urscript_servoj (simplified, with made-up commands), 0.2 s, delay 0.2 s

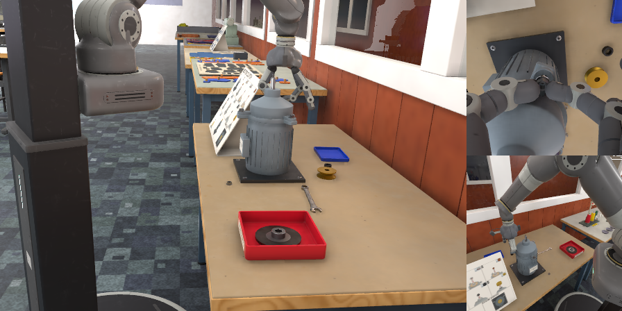R joints -26 41 -29 95 9 59 11, 642 51 216, 0 0 -100, 77 -64 0, 5, tips 0 -17 158, 30 95 176, 0 11 160, -30 95 176. Torso joints 762. Base. Camera -317 -1035 488, 55 77 -31, 82 -57 4
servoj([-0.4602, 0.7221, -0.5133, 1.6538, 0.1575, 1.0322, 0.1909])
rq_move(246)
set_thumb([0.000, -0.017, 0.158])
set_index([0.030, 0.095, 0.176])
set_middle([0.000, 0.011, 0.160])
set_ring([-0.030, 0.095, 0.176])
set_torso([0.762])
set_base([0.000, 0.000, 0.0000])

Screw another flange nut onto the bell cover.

servoj([-0.4631, 0.7267, -0.5120, 1.6604, 0.1663, 1.0130, 0.1970])
rq_move(255)
set_thumb([0.000, -0.011, 0.155])
set_index([0.030, 0.096, 0.176])
set_middle([0.000, 0.003, 0.155])
set_ring([-0.030, 0.095, 0.175])
set_base([0.000, 0.000, -0.0002])
